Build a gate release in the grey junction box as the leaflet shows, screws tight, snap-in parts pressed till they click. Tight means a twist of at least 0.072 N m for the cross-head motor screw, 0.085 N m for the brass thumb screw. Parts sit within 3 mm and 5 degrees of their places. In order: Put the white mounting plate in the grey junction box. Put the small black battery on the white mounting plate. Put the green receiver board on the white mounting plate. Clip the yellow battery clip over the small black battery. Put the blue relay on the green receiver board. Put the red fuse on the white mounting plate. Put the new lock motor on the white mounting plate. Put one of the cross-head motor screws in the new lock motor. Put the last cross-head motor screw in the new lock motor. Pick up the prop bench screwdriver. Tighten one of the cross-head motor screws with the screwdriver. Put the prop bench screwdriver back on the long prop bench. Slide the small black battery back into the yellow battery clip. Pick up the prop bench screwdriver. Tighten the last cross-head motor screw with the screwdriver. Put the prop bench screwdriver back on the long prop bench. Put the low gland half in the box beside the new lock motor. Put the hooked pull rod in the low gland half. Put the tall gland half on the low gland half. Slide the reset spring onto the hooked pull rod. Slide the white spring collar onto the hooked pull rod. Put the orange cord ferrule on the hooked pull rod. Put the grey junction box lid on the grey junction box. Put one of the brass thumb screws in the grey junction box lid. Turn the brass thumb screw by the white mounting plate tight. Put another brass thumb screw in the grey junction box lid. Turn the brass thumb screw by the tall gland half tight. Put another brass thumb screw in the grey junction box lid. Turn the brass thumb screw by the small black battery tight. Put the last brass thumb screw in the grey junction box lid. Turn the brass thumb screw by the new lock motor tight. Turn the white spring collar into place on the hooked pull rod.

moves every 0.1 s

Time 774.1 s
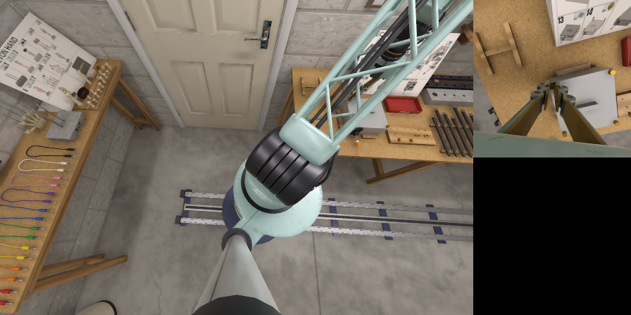C568 R646679406500600500590500457012e611487370 E455569

hold
R500500500500501500500
hold
hold
R500500500500500500510
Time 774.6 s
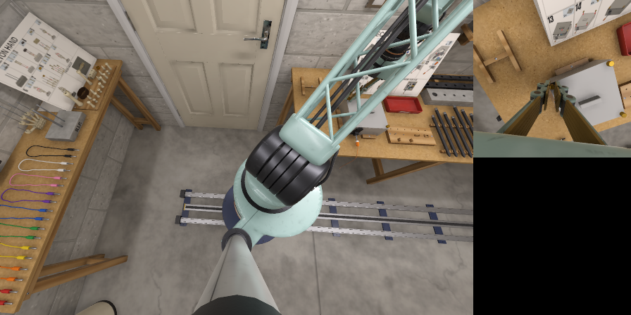C568 R646679406500600500583500444012e611487370 E455569

R500500500500500500508
hold
hold
R500500500500498500500
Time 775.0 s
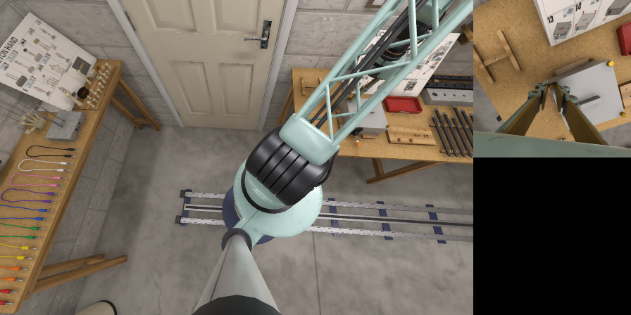C568 R646679406500600500583500444020e610487370 E455569

R500500500500485500500
R500500500500470500500
R500501500500462500500
R500500500500461500500
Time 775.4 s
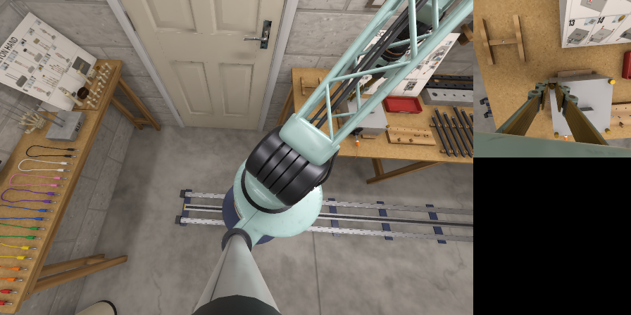C568 R646679406500600500598500479020e610487370 E455569

R500500500500461500500
R500500500500461500500
R500500500500461500500
R500500500500461500500
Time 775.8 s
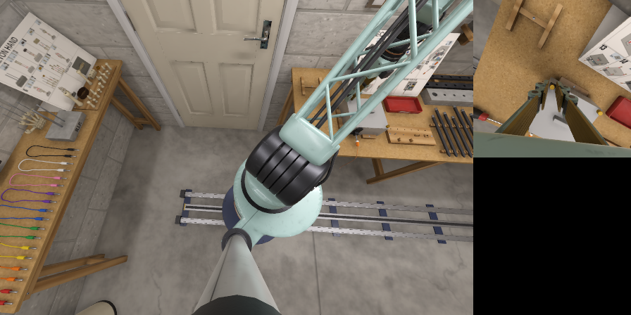C568 R645679406500600500592500539020e610487370 E455569

R500501500500462500500
R500501500500461500500
R501501500500461500500
R501501500500462500500
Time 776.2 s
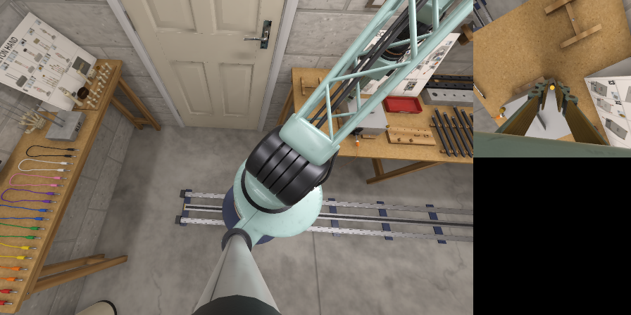C568 R646679406500600500554500584020e610487370 E455569

R500501500500462500500
R500500500500461500500
R500500500500460500500
R500501500500459500500
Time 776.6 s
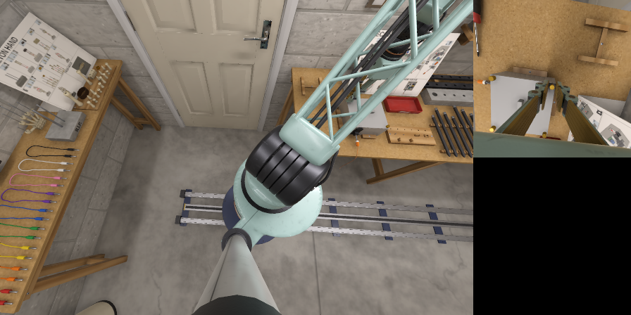C568 R646679406500600500505500600020e611487370 E455569

R500501500500459500500
R501500500500459500500
R501500500500459500500
R500501500500459500500
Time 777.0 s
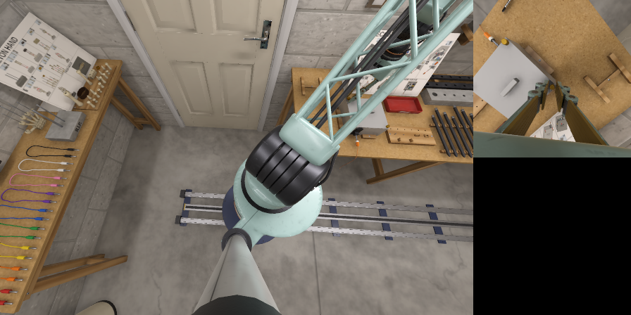C568 R646679406500600500438500579020e611487370 E455569

R500501500500460500500
R500500500500460500500
R500501501500459500500
R500501501500459500500
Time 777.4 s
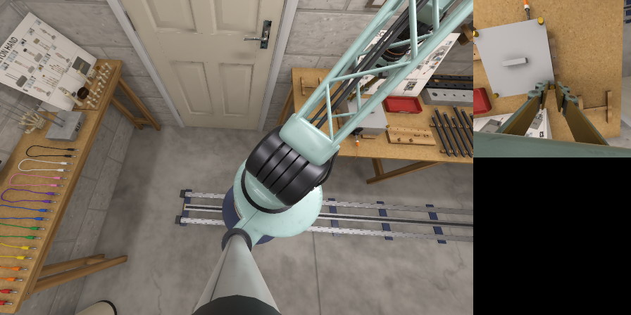C568 R646679406500600500404500528020e611487370 E455569

R500500500500459500500
R499500500500460500500
R499500500500460500500
R500500500500460500500
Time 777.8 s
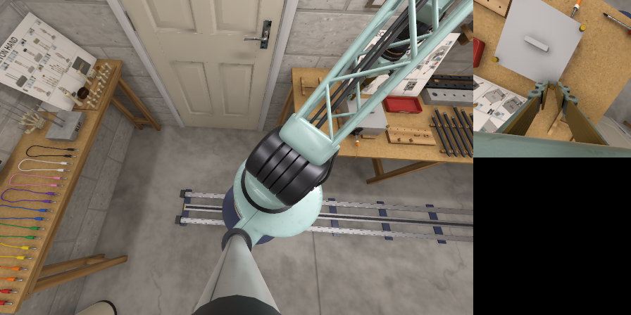C568 R645679406500600500406500466020e610487370 E455569

R501501500500459500500
R500500500500459500500
R500500500500460500500
R500500500500460500500
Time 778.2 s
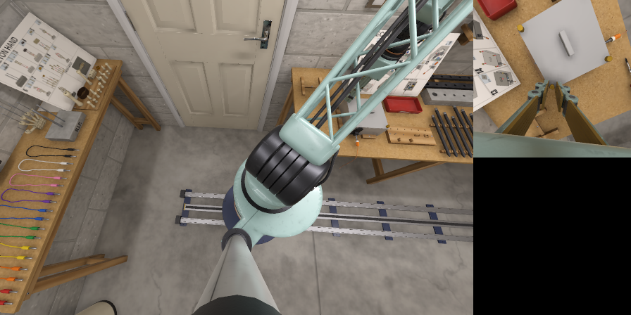C568 R646679406500600500444500417020e610487370 E455569

R500501500500459500500
R500500500500459500500
R500500500500460500500
R500501500500460500500
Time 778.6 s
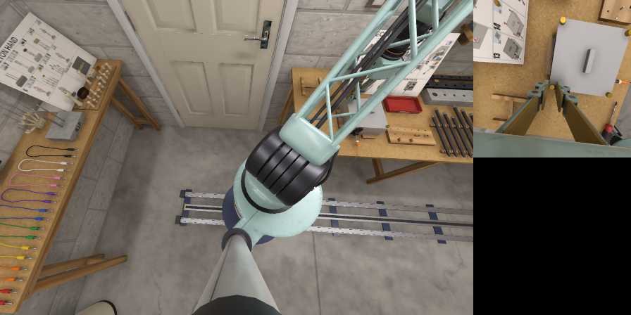C568 R646679406500600500495500400020e610487370 E455569

R500500500500459500500
R501500500500459500500
R500500500500469500500
R500500500500486500500
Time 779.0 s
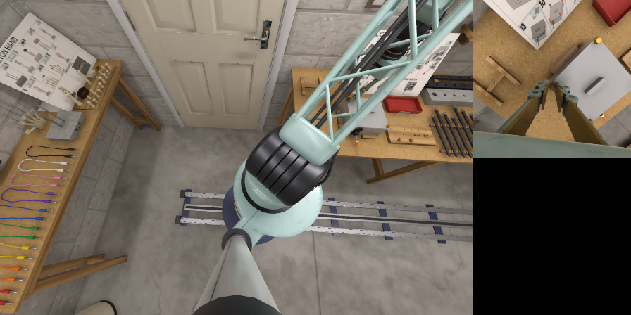C568 R646679406500600500554500416020e610487370 E455569

R500500500500497500480
hold
hold
hold
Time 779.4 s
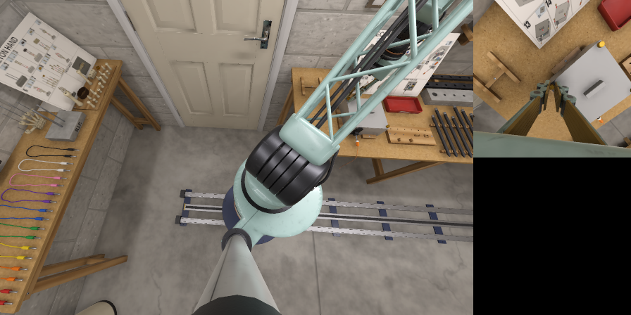C568 R646679406500600500559500419013e610487370 E455569

hold
hold
R500500500500510500500
R500500500500526500500
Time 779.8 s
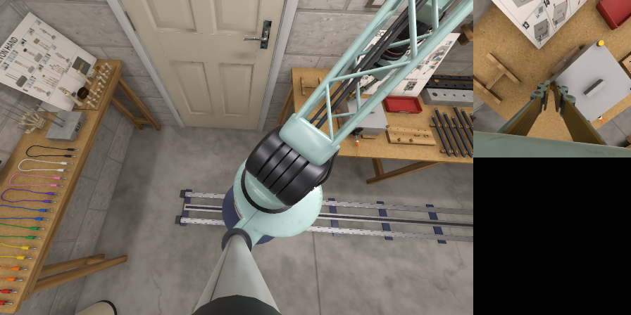C568 R646679406500600500554500416012e610487370 E455569

R500500500500537500500
R500500500500540500500
R500500500500541500500
R500500500500541500500
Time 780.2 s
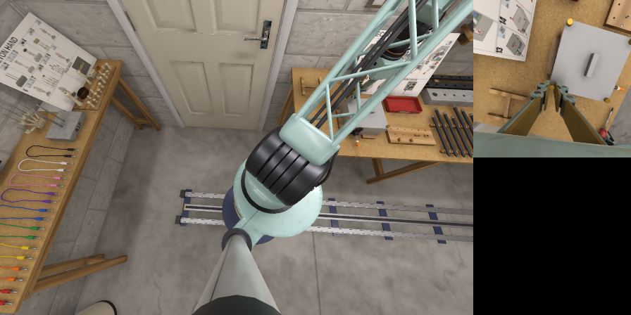C568 R646679406500600500498500400012e611487370 E455569

R500500500500541500500
R500500500500540500500
R500500500500540500500
R500500500500541500500
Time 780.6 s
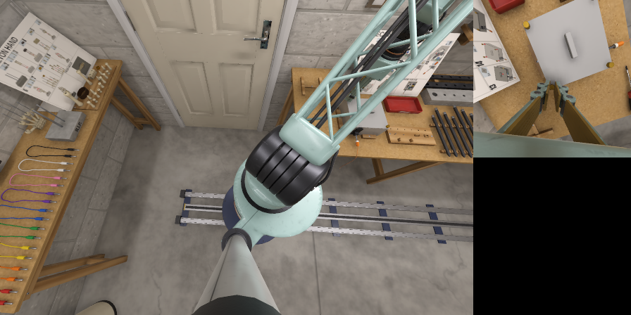C568 R646679406500600500439500421012e611487370 E455569

R500500500500541500500
R500500500500540500500
R500500500500540500500
R500500500500541500500
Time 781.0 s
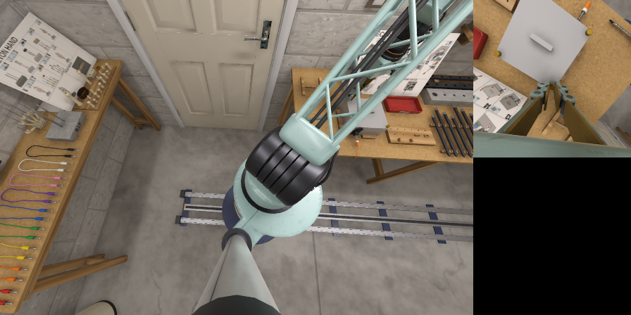C568 R646679406500600500404500471012e611487370 E455569

R500500500500541500500
R500500500500540500500
R500500500500540500500
R500500500500541500500
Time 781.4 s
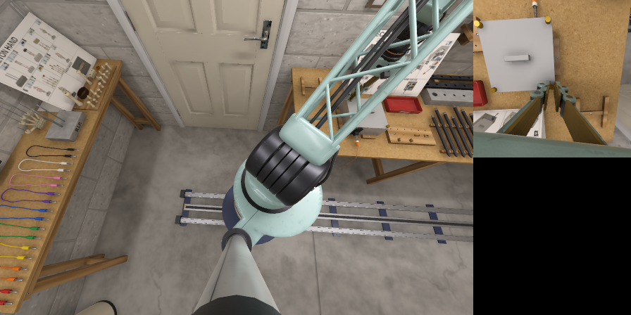C568 R646679406500600500403500525012e611487370 E455569

R500500500500541500500
R500500500500541500500
R500500500500540500500
R500500500500540500500
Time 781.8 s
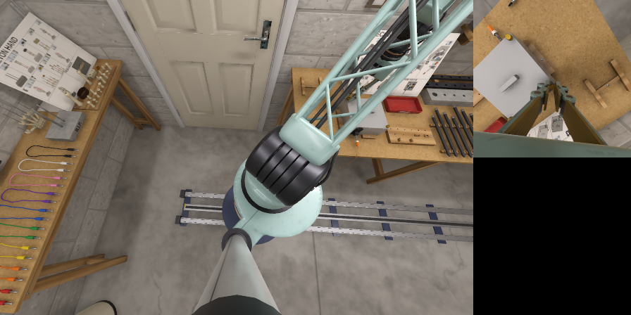C568 R646679406500600500443500582012e611487370 E455569

R500500500500541500500
R500500500500541500500
R500500500500541500500
R500500500500540500500
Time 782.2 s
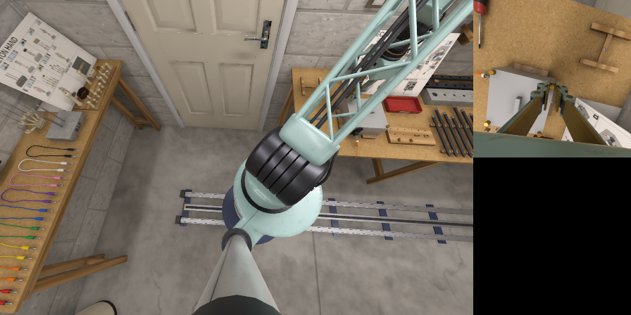C568 R646679406500600500495500600012e611487370 E455569

R500500500500539500500
R500500500500539500500
R500500500500539500500
R500500500500539500500
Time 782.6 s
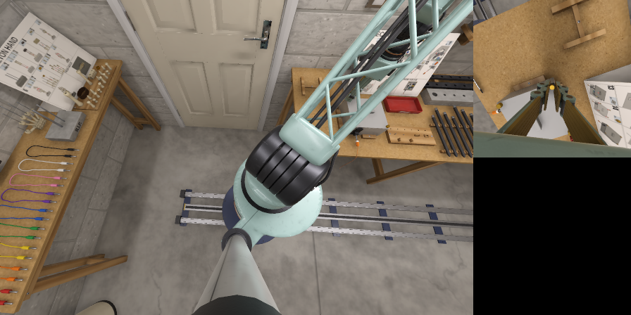C568 R646679406500600500559500581012e610487370 E455569

R500500500500539501500
R500500500500538500500
R500500500500538500500
R500500500500539500500
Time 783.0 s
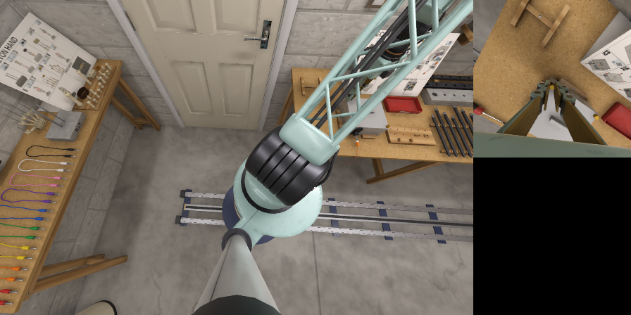C568 R646679406500600500594500534012e611487370 E455569

R500500500500539500500
R500500500500539500500
R500500500500539500500
R500500500501538500500
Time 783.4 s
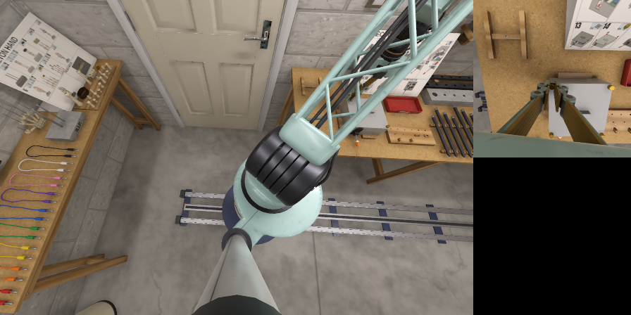C568 R646679406500600499597499474012e610487370 E455569

R500500500501535500500
R500500500500521501500
hold
hold
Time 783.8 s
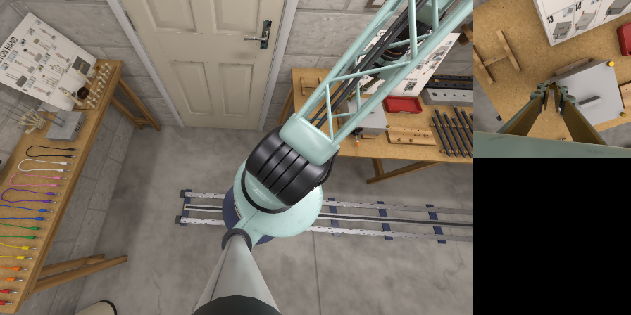C568 R646679406500600499583500444012e611488370 E455569

R500500500501500500510
R500500500500500500508
hold
hold
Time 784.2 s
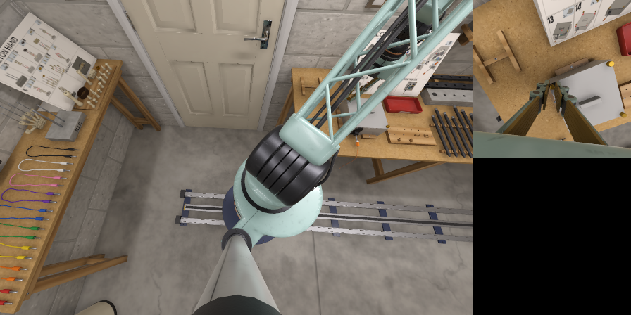C568 R646679406500600500583500444020e611487370 E455569

hold
R500501500500489500500
R500501500500472500500
R500501500500462500500
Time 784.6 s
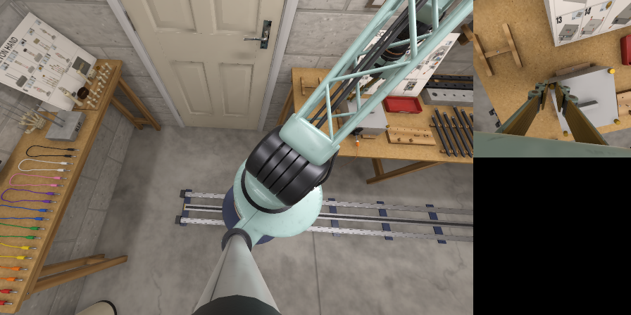C568 R646679406500600500592500461020e610487370 E455569

R500501500500459500500
R500501500500459500500
R500501500500459501500
R500501500500460501500
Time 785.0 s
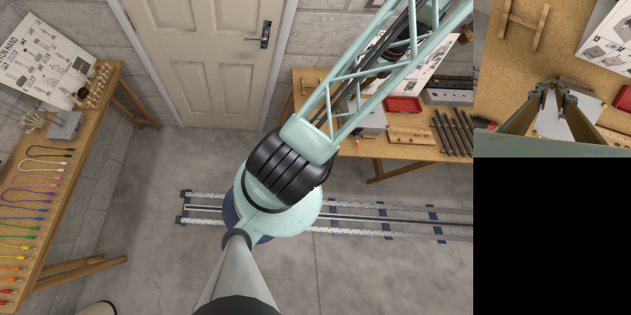C568 R646679406500600500597500524020e611487370 E455569

R500501500500460500500
R499501501500459500500
R500501500500459500500
R501501500500460500500
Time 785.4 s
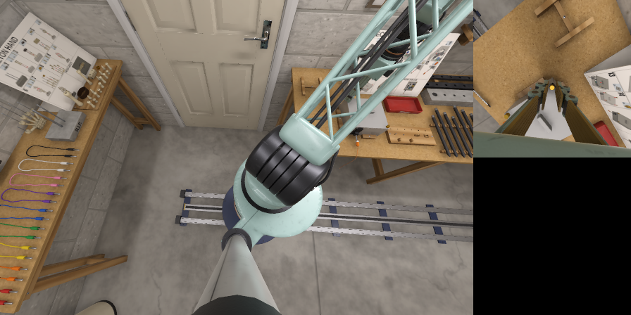C568 R646679406500600500565500576020e610487370 E455569

R500501500500460500500
R500501500500459500500
R501501500500459500500
R501501500500460500500
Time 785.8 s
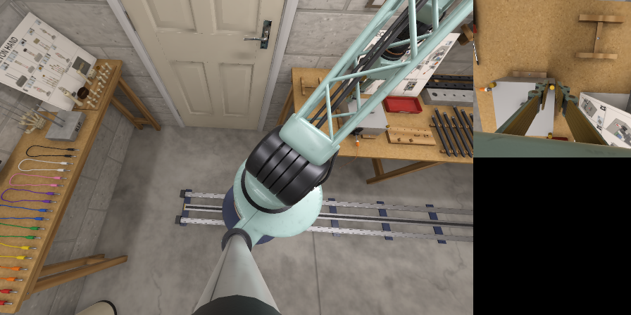C568 R646679406500600500508500600020e611487370 E455569

R500501500500460500500
R500501500500459500500
R500501500500459500500
R501501500500460500500
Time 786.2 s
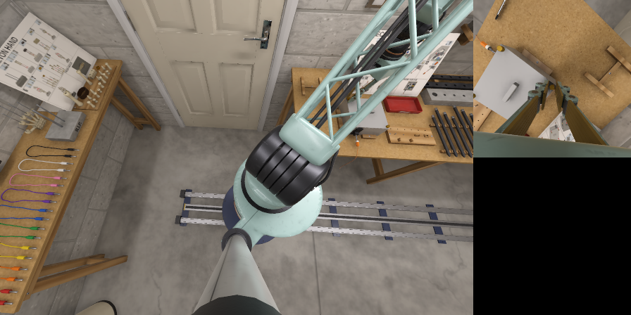C568 R645679406500600500448500586020e610487370 E455569

R500501500500460500500
R500501501500460500500
R500501501500459500500
R500501500500459500500
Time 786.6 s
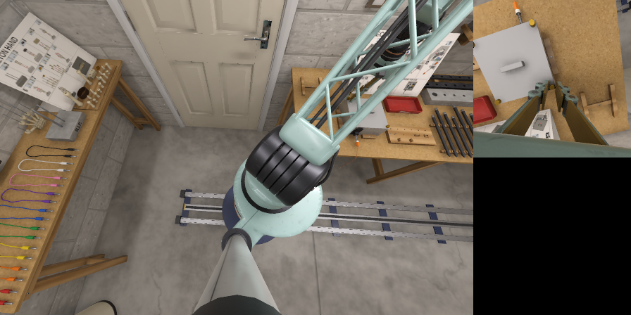C568 R646679406500600500408500539020e610487370 E455569

R500501500500459501500
R500501500500459501500
R500501500500460500500
R500501501500460500500
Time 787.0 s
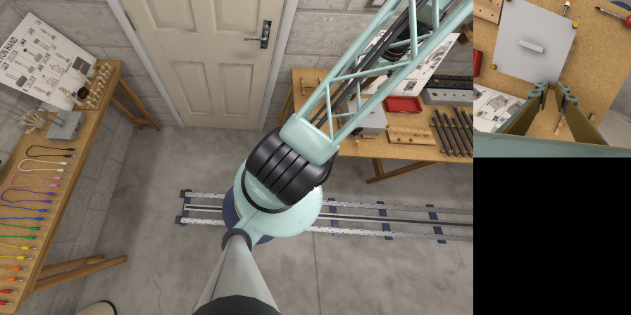C568 R646679406500600500401500485020e610487370 E455569

R500501501500459500500
R500501500500459500500
R499501500500460500500
R500501500500460500500
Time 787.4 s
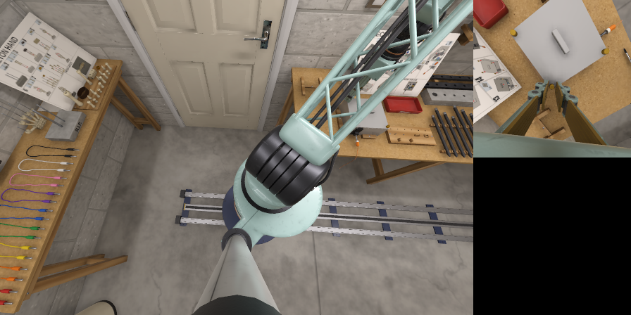C568 R646679406500600500428500430020e611487370 E455569

R501501500500460500500
R500501500500459500500
R500501500500459500500
R501501500500460500500
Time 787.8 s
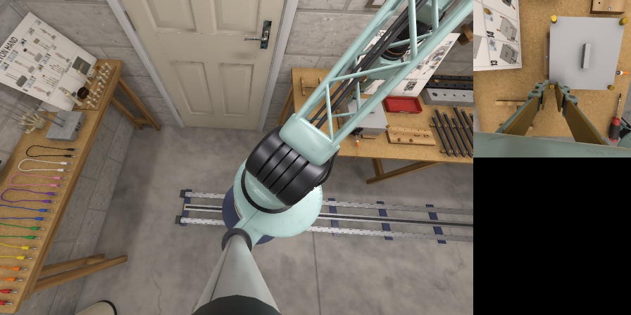C568 R645679406500600500490500400020e610487370 E455569

R501501500500460500500
R500501500500459500500
R500501500501460500500
R500501500501474500500
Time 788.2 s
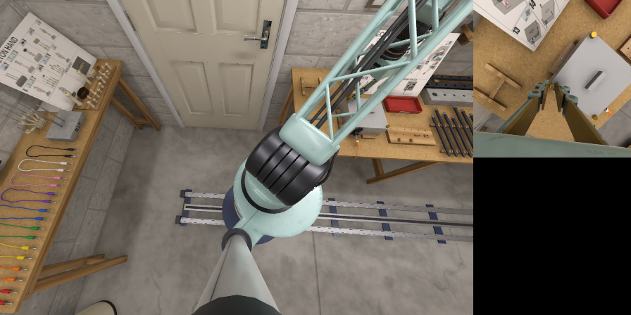C568 R646679406500600500550500413020e611487370 E455569

R500501500500490500480
hold
hold
hold
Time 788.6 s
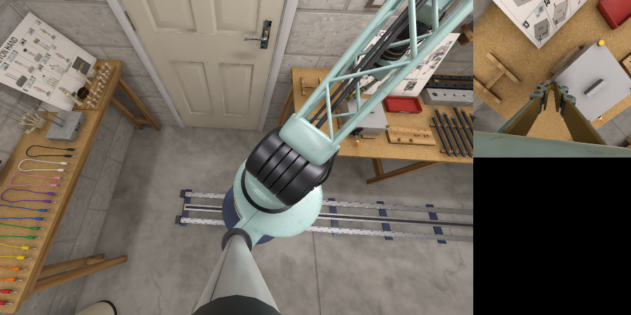C568 R645679406500600500558500418013e610487370 E455569

hold
hold
R500500500500502500500
R500500500500514500500
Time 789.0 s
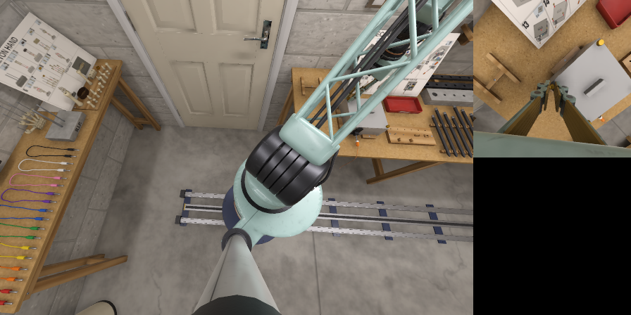C568 R645679406500600500557500418012e610487370 E455569

R500500500500530500500
R500500500500538500500
R500500500500539500500
R500500500500539500500
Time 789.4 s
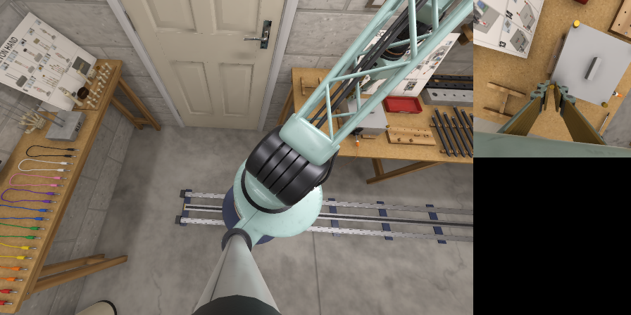C568 R645679406500600500508500400012e611487370 E455569

R500500500500540500500
R500500500500540500500
R500500500500540500500
R500500500500539500500
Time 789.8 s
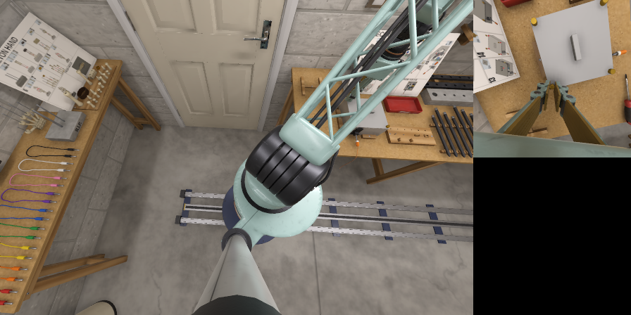C568 R645679406500600500449500414012e611487370 E455569

R500500499500539500500
R500500499500540500500
R500500499500540500500
R500500500500540500500
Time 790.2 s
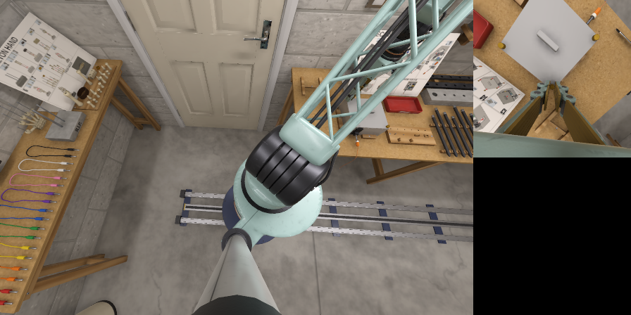C568 R646679406500600500409500458012e611487370 E455569

R500500500500540500500
R500500500500540500500
R500500500500540500500
R500500500500540500500
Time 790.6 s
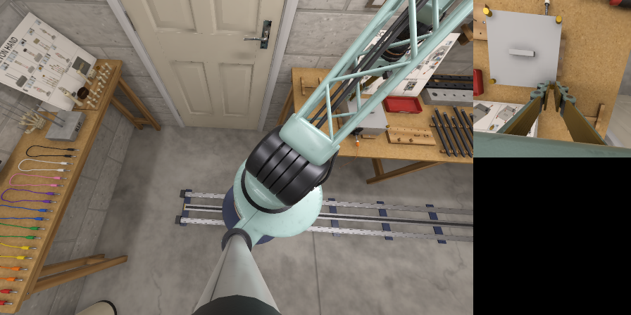C568 R646679406500600500402500518012e611487370 E455569

R500501500500541500500
R500501500500540501500
R500501500500540501500
R500501500500540500500
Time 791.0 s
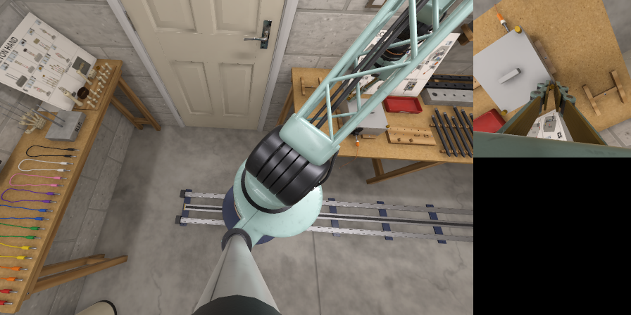C568 R646679406499600500430500571012e611488370 E455569

R499501500500540500500
R499501500501540500500
R500500500501540500500
R500501500500540500500
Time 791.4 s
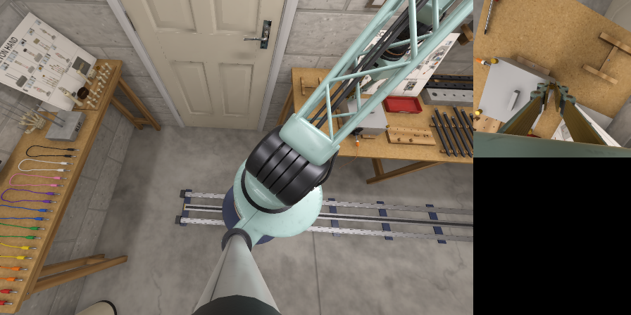C568 R646679406500600500484500599012e611487370 E455569

R500501500500540500500
R500501500500540500500
R500501500500540500500
R500501500501541500500
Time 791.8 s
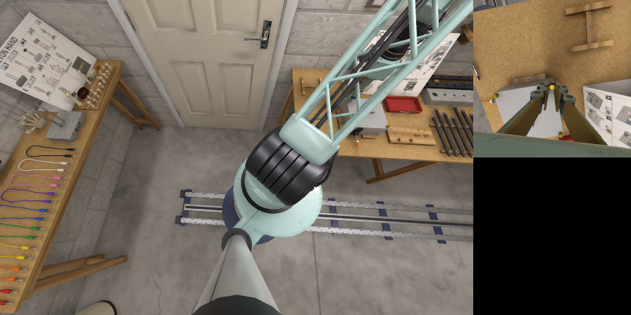C568 R646679406500600500536500593012e611487370 E455569

R500501500501533500500
R500501500500516500500
hold
R500501501500500500500
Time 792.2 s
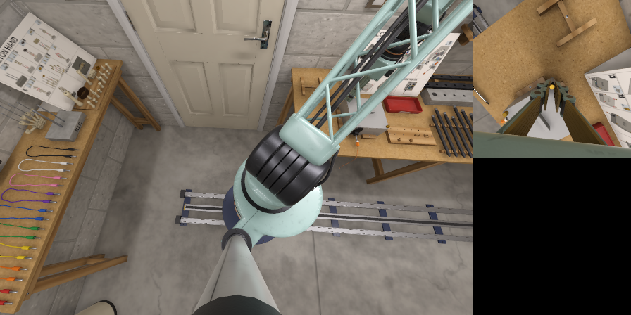C568 R646679406500600500568500573012e611487370 E455569

hold
hold
R500501500500514500500
R500501500500526500500
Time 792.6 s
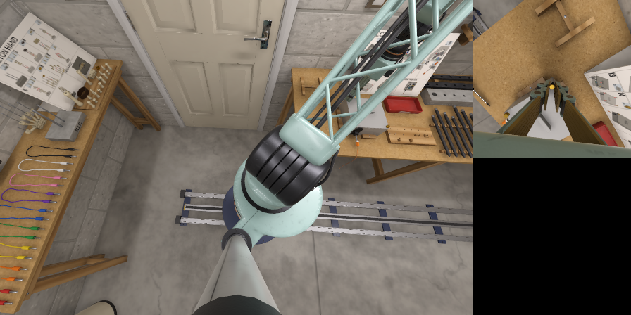C568 R646679406500600500574500567012e611487370 E455569

R500501500500520500500
hold
hold
hold
R500501500500500500511
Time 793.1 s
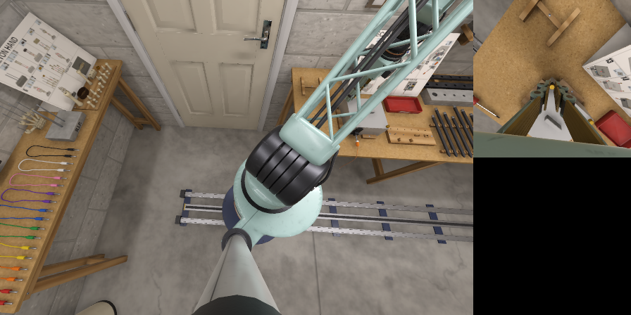C568 R646679406500600500585500553012e611487370 E455569

hold
hold
hold
hold
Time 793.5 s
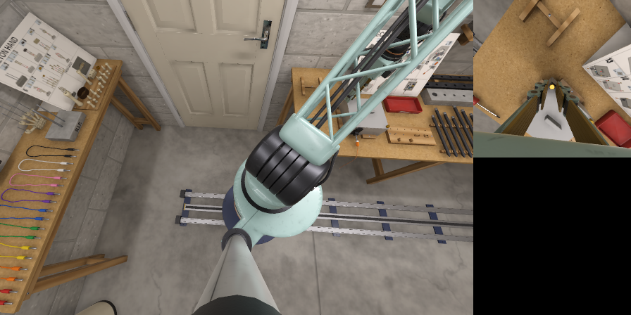C568 R646679406500600500585500553023e611487370 E455569

hold
R500497500
R500489500
R500480497500500500505
R500472492
